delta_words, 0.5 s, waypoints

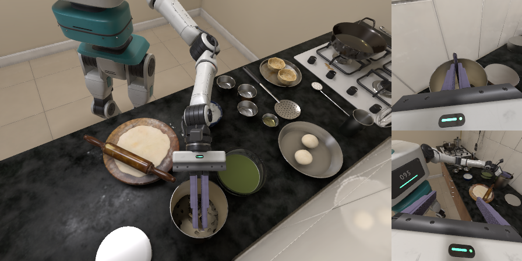R -494 292 528, 82 54 16, 12 10 -99, 128. L 49 532 92, 4 35 -93, -100 0 -4, 10. Camera 671, 6 83 55, 100 -7 0

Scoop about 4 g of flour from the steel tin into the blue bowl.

R right 0 L down 7 away 7 tipaway 10 tipleft 1 close 10
